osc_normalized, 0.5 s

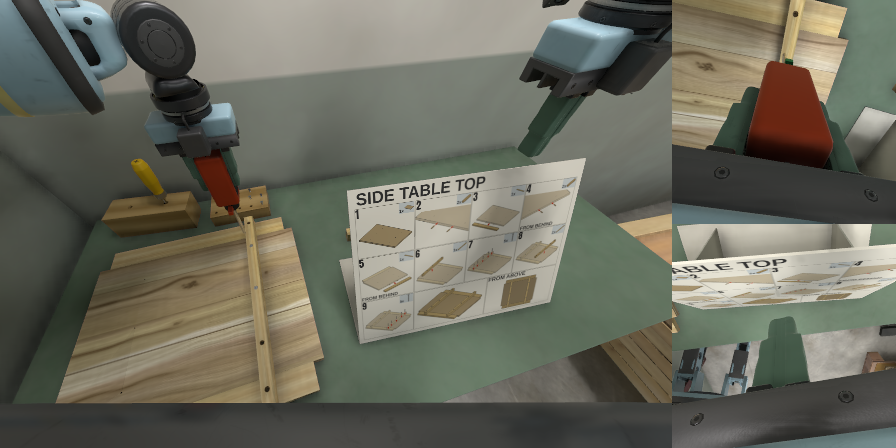R 463 -246 345, 1 0 -100, 34 -94 1, 0. L 534 207 229, -1 0 -100, 26 -96 0, 42. Base. Head 0 50. Camera 191 0 515, 64 0 -77, 0 -100 0

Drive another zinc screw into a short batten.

[0.000, 0.000, 0.000, 0.000, 0.000, 0.000, 0.99, 0.587, 0.398, 0.062, 0.000, 0.000, 0.000, 0.42, 0.000, 0.000, 0.000, 0.000, 0.000]
